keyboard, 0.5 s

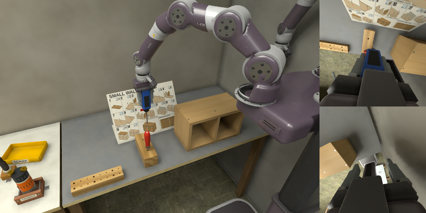R 628 480 1037, 0 100 -1, 99 0 17, 80. L -78 544 826, 2 100 -3, 93 -1 38, 46. Base. Camera 1659, -1 57 82, 100 2 0

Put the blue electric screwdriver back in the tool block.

L> a22 f35 s18 x9
